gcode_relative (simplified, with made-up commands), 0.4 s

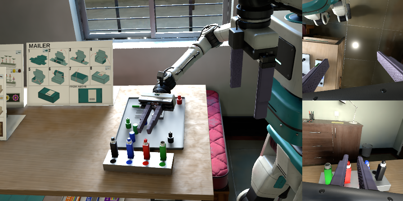R 516 -132 914, 48 85 -22, 86 -50 -6, 24. L 310 207 1200, 0 0 -100, 0 100 0, 128. Base. Camera 599 831 1591, -10 -86 -51, -99 16 -7

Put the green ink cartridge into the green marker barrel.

T1 G91 G1 X1.1 Y-59.7 Z4.0 A-6.5 B11.5 C-10.4 S26.9
